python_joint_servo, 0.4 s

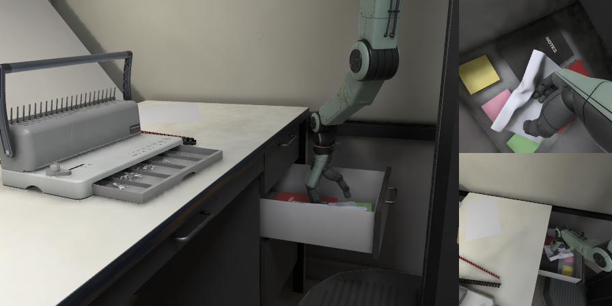R joints 54 -1 60 -1 -59 -74, 209 -239 52, -58 -21 -79, 74 27 -61, 56, tips 20 18 149, 27 93 150, 5 94 150, -16 94 146. Torso joints 636. Camera -13 1172 619, 37 -89 -27, -92 -38 -3
arm.servo_j([0.942, -0.025, 1.051, -0.015, -1.031, -1.283])
arm.gripper.move(0.056)
arm.move_thumb(0.020, 0.018, 0.149)
arm.move_index(0.027, 0.093, 0.150)
arm.move_middle(0.005, 0.094, 0.150)
arm.move_ring(-0.016, 0.094, 0.146)
torso.move(0.636)

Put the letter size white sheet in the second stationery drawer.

arm.servo_j([0.964, -0.013, 1.036, -0.019, -1.037, -0.991])
arm.gripper.move(0.058)
arm.move_thumb(0.020, 0.019, 0.148)
arm.move_index(0.027, 0.097, 0.151)
